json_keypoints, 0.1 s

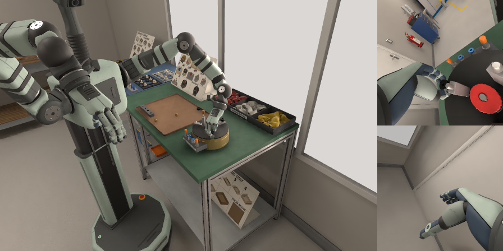R 525 -249 458, 0 0 -100, 100 0 0, 81, tips 13 -10 103, 18 89 104, 3 89 105, -11 90 102. L 473 293 109, 0 -1 -100, -1 100 -1, 21, tips 13 -23 104, 20 -55 105, 4 -56 106, -8 -35 48. Base. Camera 979 -505 762, -53 65 -54, 81 59 -7
{"right": {"points": [525.3, -249.2, 577.9, 474.7, -249.3, 458.0, 575.3, -249.3, 457.8], "thumb": [12.5, -10.3, 103.3], "index": [17.7, 89.0, 104.3], "middle": [3.3, 89.5, 105.3], "ring": [-10.5, 89.9, 102.2]}, "left": {"points": [473.2, 294.1, 229.0, 472.5, 313.7, 108.9, 473.0, 273.1, 109.1], "thumb": [12.5, -22.5, 104.0], "index": [19.9, -55.4, 105.3], "middle": [4.4, -56.0, 105.6], "ring": [-8.3, -35.2, 47.7]}, "base": [0.0, 0.0, 0.000]}

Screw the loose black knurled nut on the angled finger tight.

{"right": {"points": [525.0, -249.2, 578.0, 474.5, -249.4, 458.1, 575.1, -249.4, 457.9]}, "left": {"points": [472.8, 294.4, 229.2, 464.5, 315.3, 109.1, 480.4, 271.9, 109.4], "thumb": [13.5, -18.5, 104.1], "index": [19.9, -60.4, 105.3], "middle": [4.4, -60.0, 105.6], "ring": [-8.3, -35.1, 47.8]}, "base": [0.0, 0.1, 0.000]}
